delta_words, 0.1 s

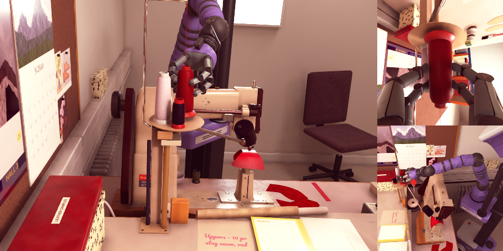R 5 253 968, -33 48 -81, 93 0 -38, 37, tips 18 -26 146, 18 27 146, -18 24 146, -18 -23 145. Camera 1515, 2 35 94, 100 -5 0

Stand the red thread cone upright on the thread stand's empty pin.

R left 1 down 8 away 1 close 15t500520493i500470487m500474490r500524491
